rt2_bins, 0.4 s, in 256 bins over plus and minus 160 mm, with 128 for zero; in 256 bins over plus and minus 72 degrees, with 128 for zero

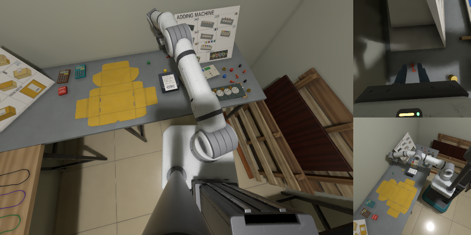R 765 198 62, 5 -29 -95, -98 -22 1, 28. Base. Camera -20 149 696, 36 -1 -93, -1 -100 0

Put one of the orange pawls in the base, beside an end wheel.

0 128 128 121 128 128 128 190 128 128 128
